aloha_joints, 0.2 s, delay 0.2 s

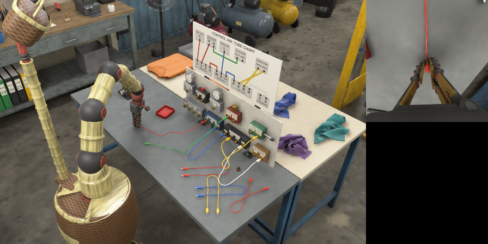R joints -25 25 34 78 8 41 -78, 593 288 22, -1 9 -100, -99 -12 0, 15. Torso joints 169. Base. Camera -584 -1046 1394, 61 50 -61, 62 -78 -2
[-0.432, 0.443, 0.598, 1.362, 0.143, 0.712, -1.368, 0.12, 0.169, 0.000, 0.000, 0.000]

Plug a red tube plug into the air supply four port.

[-0.432, 0.442, 0.598, 1.363, 0.144, 0.711, -1.369, 0.00, 0.169, 0.000, 0.000, 0.000]
